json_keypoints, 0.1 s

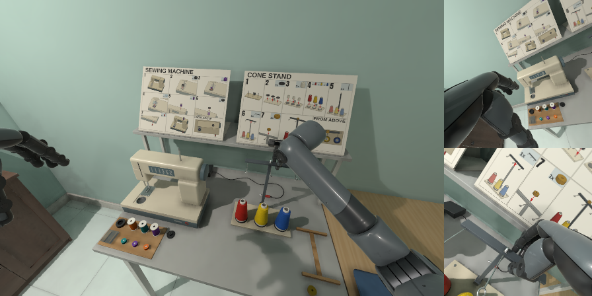R 652 -250 303, 5 9 -99, 98 -20 4, 18, tips 17 28 124, 25 63 125, 6 62 125, -14 61 121. L 359 299 518, 6 -4 -100, -100 -7 -5, 96, tips 17 13 122, 29 -106 123, 6 -107 125, -18 -107 121. Base. Head -3 34. Camera 139 -5 728, 83 -4 -56, -5 -100 0
{"right": {"points": [645.8, -260.6, 422.2, 633.7, -246.4, 302.2, 670.9, -254.1, 303.5], "thumb": [17.3, 27.7, 123.8], "index": [24.9, 62.8, 124.8], "middle": [5.6, 61.6, 124.8], "ring": [-13.8, 60.7, 121.0]}, "left": {"points": [352.6, 304.1, 637.9, 301.6, 294.7, 515.2, 417.1, 303.2, 521.3], "thumb": [16.8, 12.7, 122.0], "index": [29.1, -106.0, 123.5], "middle": [5.6, -106.9, 124.6], "ring": [-18.0, -107.0, 121.0]}, "base": [0.0, 0.0, 0.000], "head": [-0.054, 0.593]}

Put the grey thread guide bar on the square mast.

{"right": {"points": [645.8, -260.7, 422.2, 625.4, -244.7, 301.8, 679.2, -255.8, 303.8], "thumb": [17.3, 19.7, 123.9], "index": [25.9, 72.8, 124.8], "middle": [5.6, 72.6, 124.8], "ring": [-14.8, 70.7, 121.0]}}
